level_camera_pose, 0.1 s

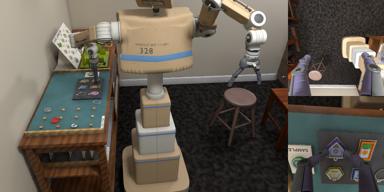R -376 1025 1679, 0 100 0, 6 -1 -100, 34, tips 0 -26 146, 0 25 147. L 481 685 1064, 0 100 0, -99 0 -11, 126, tips 0 75 146, 0 -74 147. Base. Camera 1070, -1 58 82, 100 1 0
R406756670500600500506499400034t500500500i500500500 L620671516500600500401500489126t500500500i500500500 B500500500

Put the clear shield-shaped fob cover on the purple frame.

R406756670500600500506500400031t500501500i500498500
